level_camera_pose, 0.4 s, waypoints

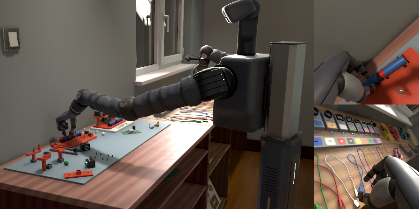R 243 340 2162, 8 100 4, -27 -1 96, 13, tips 15 27 124, 15 66 126, 7 44 74, -10 40 66, -22 39 60. L -409 514 1682, -5 100 -7, 89 1 -46, 5, tips 18 -33 124, 17 -59 125, 6 -45 63, -10 -43 56, -22 -42 51. Base. Camera 551, 0 21 98, 100 -2 0
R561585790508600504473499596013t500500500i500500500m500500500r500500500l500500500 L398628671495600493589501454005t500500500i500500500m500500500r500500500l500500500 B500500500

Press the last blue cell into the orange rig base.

R561585790508600504473499596012 L398628670495600493589501454010t501504500i502496500m500501500l501501501
